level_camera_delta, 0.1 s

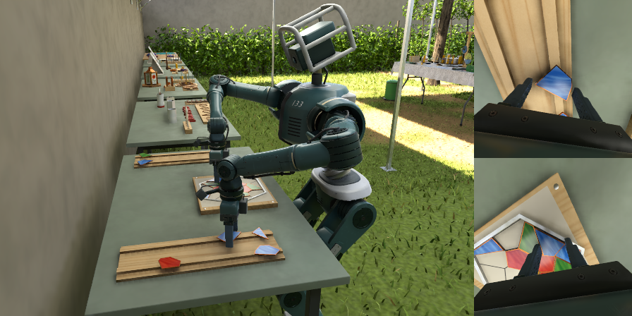R -79 564 1358, 0 100 0, 10 0 100, 46. L -20 572 939, 0 100 0, 14 0 99, 79. Base. Camera 1400, 0 34 94, 100 1 0

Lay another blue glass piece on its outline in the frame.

R499498500500502500492 L500500500 B500500500
